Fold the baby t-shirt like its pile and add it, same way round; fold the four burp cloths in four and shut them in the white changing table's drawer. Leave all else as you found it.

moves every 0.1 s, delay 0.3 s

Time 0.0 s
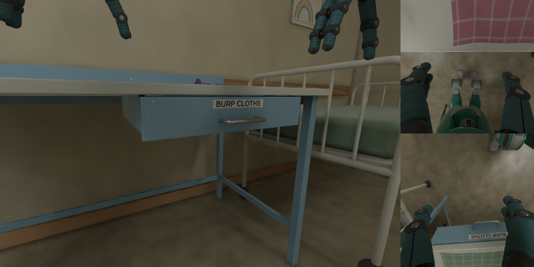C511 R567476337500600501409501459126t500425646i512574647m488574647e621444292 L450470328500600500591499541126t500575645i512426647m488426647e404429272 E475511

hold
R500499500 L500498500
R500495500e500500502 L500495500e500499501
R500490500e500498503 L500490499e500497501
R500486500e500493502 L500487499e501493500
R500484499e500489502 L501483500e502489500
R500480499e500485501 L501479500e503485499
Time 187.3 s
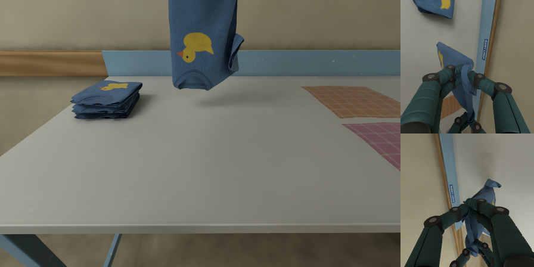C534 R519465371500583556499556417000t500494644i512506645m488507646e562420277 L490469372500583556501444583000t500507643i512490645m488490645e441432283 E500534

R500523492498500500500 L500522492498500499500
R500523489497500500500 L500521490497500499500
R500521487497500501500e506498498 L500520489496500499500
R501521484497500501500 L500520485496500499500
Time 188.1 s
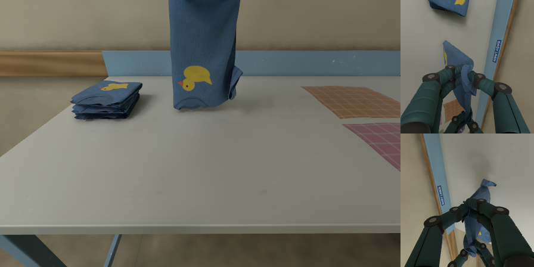C534 R519484363499586552500552414000t500494644i512506645m488507646e567422277 L490486364501586551499449586000t500507643i512490645m488490645e435437284 E500534

R501520474496500501500 L500520475497500499500
R501521474496500501500 L499520475496500499500
R500521475497500501500 L500520475496500499500
R500522475496500501500 L500521475496500499500e491501499
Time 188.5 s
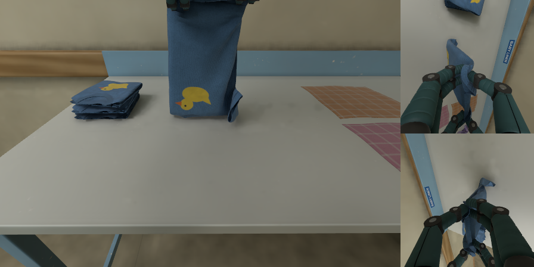C534 R519493353497588547499547412000t500494644i512506645m488507646e572421276 L490496354503588547499453588000t500507643i512490645m488490645e428439284 E500534

R500522475496500501500 L500521476496500499500
R501523476496500502500 L499522477495500498500
R501523477495500502500e504501499 L499522478495500498500
R500524477494499502500 L500522478495501498500
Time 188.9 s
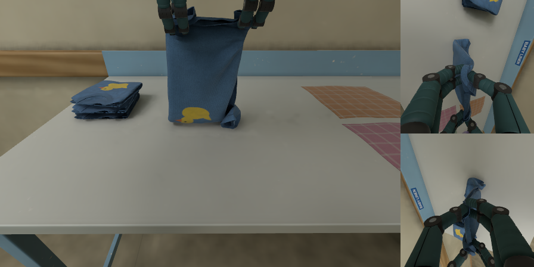C534 R519503342496591542498542409000t500494644i512506645m488507646e576420275 L490505343504591542498458591000t500507643i512490645m488490645e423440284 E500534

R499524477495499502500 L500522478495501498500
R501525477495500502500 L499524478494500498500
R501524477495500503500 L500524478495500498500
R500524477495499503500 L500523478495501498500
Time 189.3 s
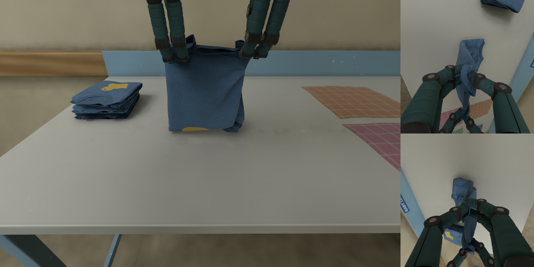C534 R519513331493593535498535406000t500494644i512506645m488507646e577421274 L490515333507593536498464593000t500507643i512490645m488490646e420443283 E500534

R500524477495499502500 L500523477495501497500
R500524477495500502500 L500523478495500497500
R500523477495500502500 L499523478495500498500
R501523476495499502500e500507504 L499521477495501498500
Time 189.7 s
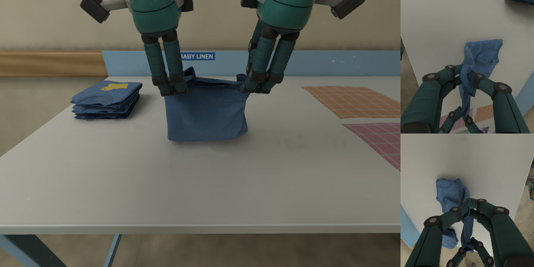C534 R519524321489595528497528404000t500494644i512506645m488507646e580424276 L490525323510595529497472596000t500507643i512490645m488490646e416448284 E500534

R500522476495499502500 L500520477495501498500e496509500
R500520477496499502500 L500520478495501498500e497508500
R500519478496500502500 L500518478495501498500
R501521476495500501500 L500519477495500499500
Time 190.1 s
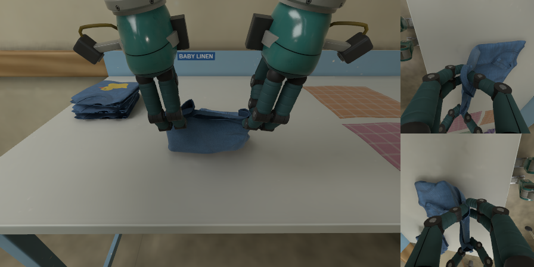C534 R519534310486597521497521402000t500494643i512506645m488507646e580428278 L490535313514597521497479598000t500507642i512490645m488490646e414453284 E500534

R500519477495499501500 L500519477495501499500
R500518477495499501500 L500518478495501499500
R500518476495499501500 L499518477495501498500
R500518476495499502500 L500517477495501498500
